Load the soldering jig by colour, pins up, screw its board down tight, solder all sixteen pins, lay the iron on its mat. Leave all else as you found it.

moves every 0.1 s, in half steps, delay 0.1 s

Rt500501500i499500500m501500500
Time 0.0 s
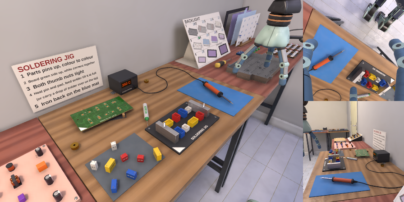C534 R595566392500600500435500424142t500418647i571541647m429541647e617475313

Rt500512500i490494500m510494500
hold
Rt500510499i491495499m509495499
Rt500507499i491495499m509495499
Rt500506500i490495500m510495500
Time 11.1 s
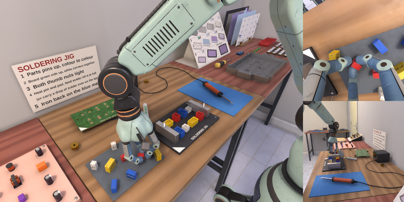C534 R494604337517598498402517512012t500488646i513506646m487506646e552490338

R516446523500518500500
R527444538500526500500
R541460558500530500500
R550476572500530500500
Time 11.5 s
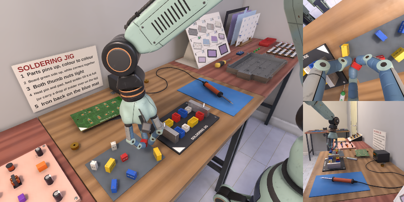C534 R496594341517599496404517522012t500488646i513506646m487506646e561486340

R555490579500530498500
R557498581500530498500
R558500583502530498500
R557500581502530500500
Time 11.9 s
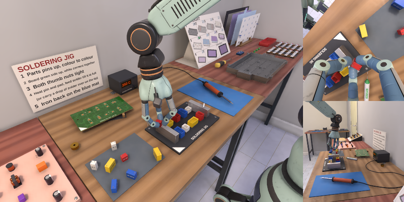C534 R509589359515598491413518545012t500488646i513506646m487506646e570482343

R555502577502528500500
R552506572502524498500
R541516558502522498500
R530524541500520500500
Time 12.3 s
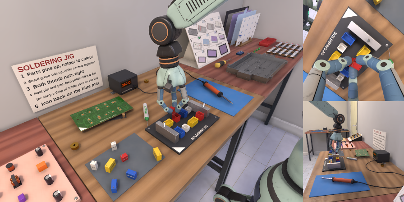C534 R519590373513598489423517561012t500488646i513506646m487506646e575481346

R516526523500512500500
R506524509502504500500
hold
R500504498
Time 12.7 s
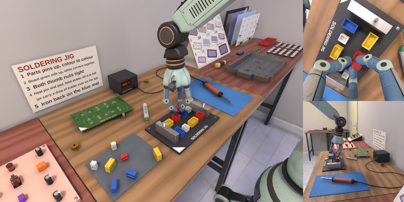C534 R525595381512598487431518570012t500488646i513506646m487506646e574482348

hold
R500500500
hold
R500508502503502504500
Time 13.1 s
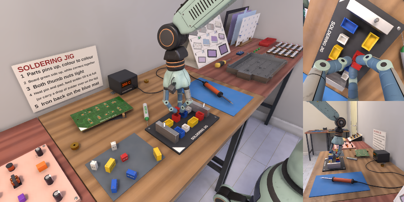C534 R525596381512598488431517570012t500488646i513506646m487506646e574482348

R498516502503502506500
R500518500503502506500
R500516500
R500512500
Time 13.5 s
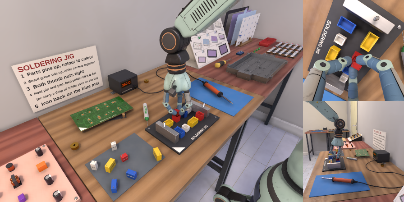C534 R525599381509599489431514571012t500488646i513506646m487506646e574482348

R500510500
R500506500
hold
hold
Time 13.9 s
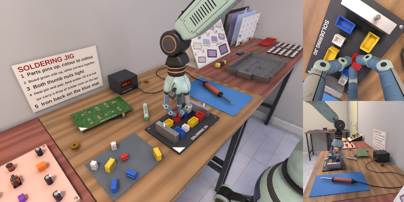C534 R525601381509599490431513571012t500488646i513506646m487506646e573483349

Rt500499500i498500499
Rt500496501i501501500m500502500
Rt500493501i504503501m496503501
Rt500493501i504504501m495504501
Ri504503501
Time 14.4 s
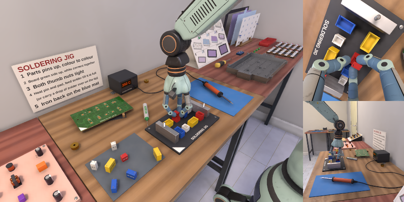C534 R525601381509599490431513571016t500484646i515507646m486507646e573483349

Ri502502500
hold
hold
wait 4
R500492500
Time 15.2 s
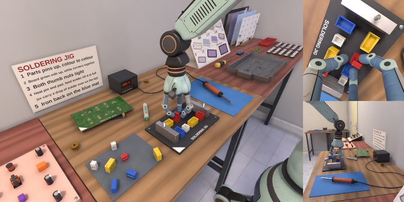C534 R525601381509599490431513571026t500479647i518511647m482510647e573483349

R500478498
R493466493498506498500
R483460487495516497500
R469464475493524495500
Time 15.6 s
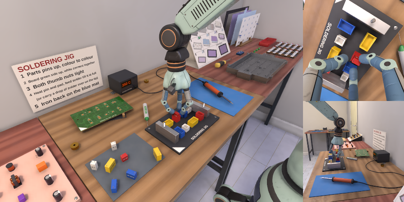C534 R524596381509599489432514572026t500479647i518511647m482510647e574482348

R455472463493530493500
R445484455491534494500
R435494447491534496500
R433498445491534496500
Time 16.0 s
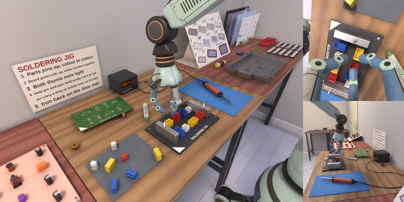C534 R513590372510598481453522586026t500479647i518511647m482510647e572483347

R435500443489534496500
R435500445487536498500
R435500447487536498500
R435502447489536498500
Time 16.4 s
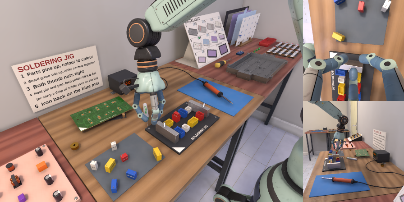C534 R499590359507596471478529593026t500479647i518511647m482510647e565486348

R437502446490534500500
R437500446488534500500
R437500446488536502500
R435502447488536502500
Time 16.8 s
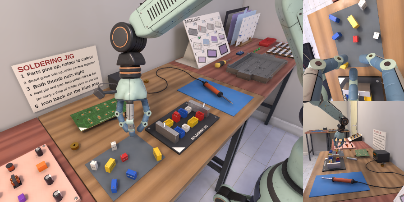C534 R485590347499593463503537593026t500479647i518511647m482510647e558489348

R433502443490532502500
R437506446491532504500
R449512456491532504500
R466516472491526504500
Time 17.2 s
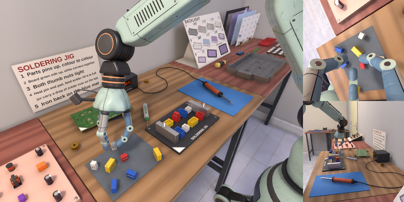C534 R472590336490590459522543588026t500479647i518511647m482510647e553492346

R481520485494516503500
R491518494
R497508496
hold
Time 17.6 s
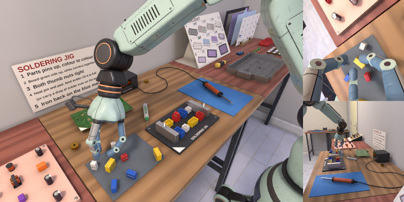C534 R467594332483588456533547582026t500479647i518511647m482510647e550494345

hold
hold
R504510497t500499500i501500500m499501500
R509520492
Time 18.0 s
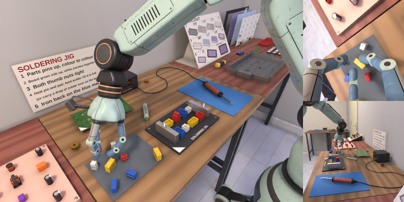C534 R467594332483588457533547582026t500479647i518511647m482510647e550494345

R512528490
R512530490
R509530492
R506526497
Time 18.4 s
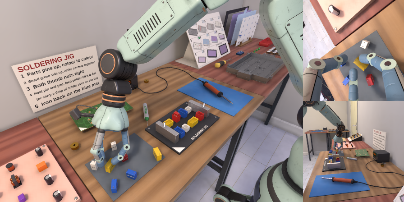C534 R469600330483588456533547582027t500478647i519511647m481511647e549494345

R502522500
R500518500
R500510500
hold
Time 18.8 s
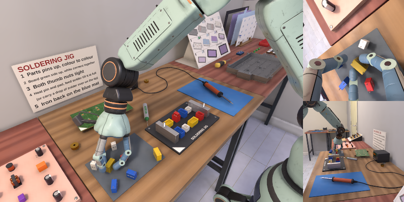C534 R470605329483588456533547582028t500478647i519511647m481511647e547496345

hold
Rt500505500i496498500m505497500
hold
Rt500505500i496498500m505497500
Rt500503499i497498499m503498499
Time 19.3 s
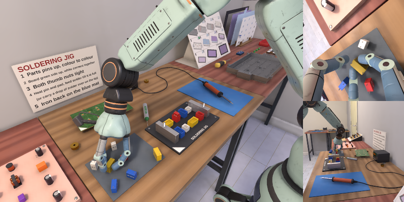C534 R470605329483588456533547582020t500483647i516509647m485509647e547496345

Rt500503499i496498498m504498498
Rt500503499i496498498m504498498
hold
hold
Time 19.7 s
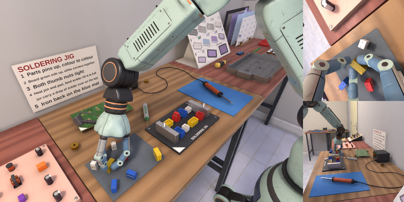C534 R470605329483588456533547582015t500486646i514508646m486507646e547496345

R500498500
R500486500
R500472502
R505460503500502500500
R512452510500506500500
